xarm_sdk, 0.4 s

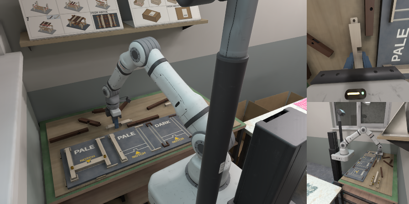R 636 144 23, 0 0 -100, -100 5 0, 25. Base. Camera -311 446 751, 74 -43 -51, -51 -86 -1
arm.set_servo_cartesian([635.9, 143.7, 23.4, -179.7, -0.1, -93.1])
arm.set_gripper_position(192)
base.move(0.0, 0.0, 0.0)

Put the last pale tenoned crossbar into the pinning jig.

arm.set_servo_cartesian([605.2, 143.3, 62.7, -179.7, -0.1, -93.1])
arm.set_gripper_position(0)
